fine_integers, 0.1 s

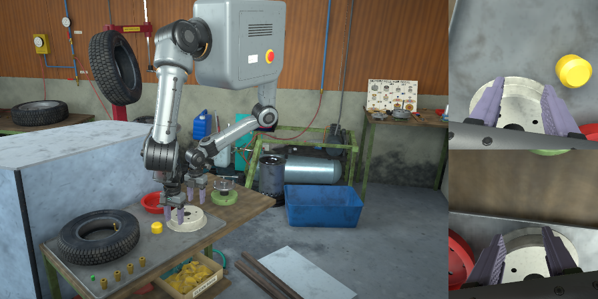R 243 -8 64, 1 0 -100, -97 -26 -1, 50. L 194 170 64, 0 -1 -100, 97 25 0, 50. Base. Camera -775 984 837, 61 -71 -35, -76 -65 -1
24313,-822,6409,-24922,19066,-100,4986,19363,17025,6383,19157,24817,-65,5028,0,0,0

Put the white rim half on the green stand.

24276,-789,5964,-24922,19067,-98,4986,19354,17032,5942,19161,24819,-66,5028,-1,0,2
